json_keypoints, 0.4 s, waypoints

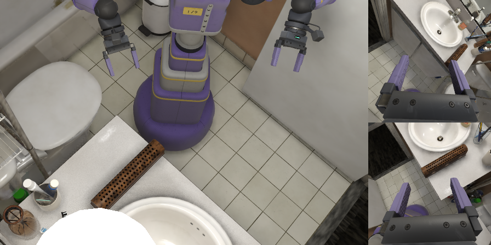R 354 -233 349, 75 34 -57, 41 -91 -1, 68. L 352 235 435, 83 -17 -53, 0 -95 30, 68. Camera 1037 -174 1589, -38 9 -92, -2 99 11
{"right": {"points": [264.5, -274.0, 417.1, 336.1, -193.1, 348.9, 372.1, -273.4, 348.2]}, "left": {"points": [252.5, 254.8, 498.7, 352.1, 192.8, 447.9, 351.7, 276.6, 421.2]}}

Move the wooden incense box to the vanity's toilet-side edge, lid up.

{"right": {"points": [323.4, -262.5, 405.7, 409.0, -191.6, 342.6, 426.5, -277.1, 331.7]}, "left": {"points": [252.4, 254.7, 498.7, 352.0, 192.7, 448.0, 351.7, 276.5, 421.1]}}
